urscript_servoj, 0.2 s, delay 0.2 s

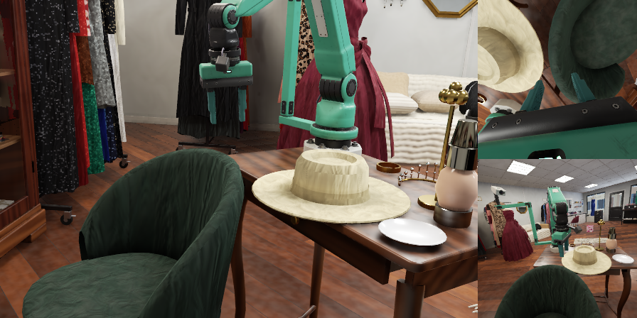R joints -7 21 97 68 124, 435 52 175, -10 -1 -99, 88 -46 -9, 55. Camera 1108 924 382, -61 -75 -27, -78 62 4
servoj([-0.1189, 0.3616, 1.6965, 1.1894, 2.1722])
rq_move(128)

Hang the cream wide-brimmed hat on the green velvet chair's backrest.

servoj([-0.1895, 0.5693, 1.5067, 1.4151, 1.9549])
rq_move(126)
